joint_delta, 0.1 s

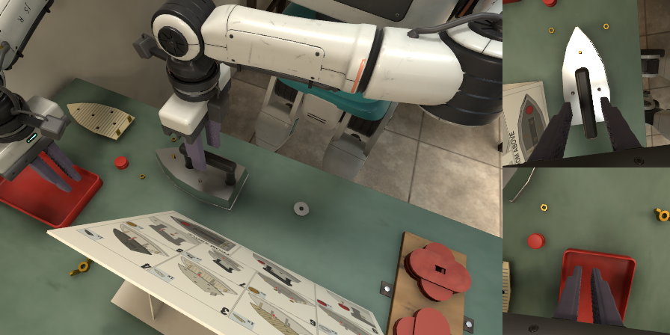R joints 97 33 -112 56 -74 79 -78, 603 -315 57, 0 0 -100, 99 13 0, 15. L joints 99 -6 -95 73 -79 86 -4, 433 -101 114, 0 0 -100, -99 -13 0, 46. Torso joints 316. Base. Camera 666 118 580, -46 -24 -86, -52 85 4

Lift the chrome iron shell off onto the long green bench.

L482500485505485481506500 B500500500
